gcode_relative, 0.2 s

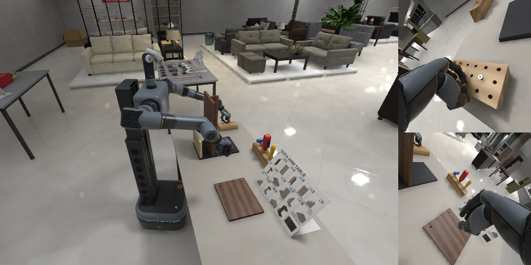R 499 -342 1065, 1 -1 -100, 80 60 0, 10, tips 17 33 123, 25 60 125, 6 60 125, -14 61 121. L 580 493 766, -1 0 -100, -92 40 1, 0, tips 17 -35 107, 25 -53 108, 6 -44 68, -13 -41 59. Base. Camera 433 -1232 1799, -6 83 -56, 100 6 -1

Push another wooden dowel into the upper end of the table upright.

T1 G91 G1 X0.0 Y0.0 Z0.0 A0.0 B0.0 C0.0 S10.3
T2 G91 G1 X0.1 Y-0.1 Z3.7
T2 M100 (thumb) -0.8 1.5 1.0
T2 M100 (middle) 0.0 0.0 1.0
T2 M100 (ring) 0.0 -1.0 -0.2
